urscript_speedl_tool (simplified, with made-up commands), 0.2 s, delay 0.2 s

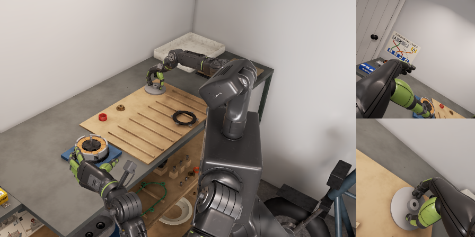R -22 1072 1777, 1 100 -1, -80 1 60, 47, tips 15 16 124, 24 78 126, 7 78 126, -10 40 66, -22 39 60. L -171 803 905, -5 24 97, 97 24 -1, 96, tips 15 12 123, 21 -106 124, 4 -106 125, -13 -107 122, -28 -104 102. Base. Camera 1107, 5 58 81, 100 -9 0

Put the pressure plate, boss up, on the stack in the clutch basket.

right: speedl(in_tool([0.000, 0.000, 0.000, 0.00, 0.00, 0.00]), a=5)
right: rq_move(178)
right: set_thumb([0.001, 0.014, 0.000])
right: set_index([0.000, -0.025, 0.000])
right: set_middle([0.000, -0.025, 0.000])
right: set_ring([0.000, 0.000, 0.000])
right: set_little([0.000, 0.000, 0.000])
left: speedl(in_tool([0.000, 0.000, 0.000, 0.00, 0.00, 0.00]), a=5)
left: rq_move(0)
left: set_thumb([0.000, 0.000, 0.000])
left: set_index([0.000, 0.000, 0.000])
left: set_middle([0.000, 0.000, 0.000])
left: set_ring([0.000, 0.000, 0.000])
left: set_little([0.000, 0.000, 0.000])
set_base([0.000, 0.000, 0.00])
